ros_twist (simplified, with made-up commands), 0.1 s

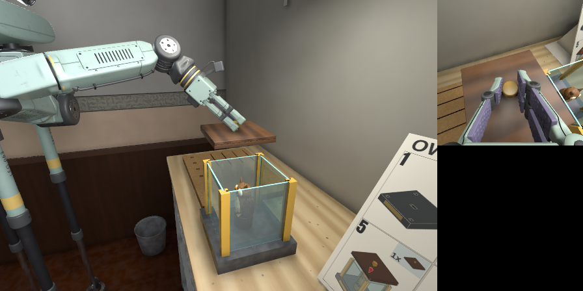R 764 -277 232, 70 -22 -68, -31 -95 0, 24. Base. Camera 583 -835 378, 22 91 -35, 97 -24 -1

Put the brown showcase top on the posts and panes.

twist: {linear: {x: -0.028, y: -0.158, z: 0.011}, angular: {x: 0.00, y: 0.00, z: 0.00}}
gripper: {position: 0.012}
cmd_vel: {linear: {x: 0.000, y: 0.000}, angular: {z: 0.00}}
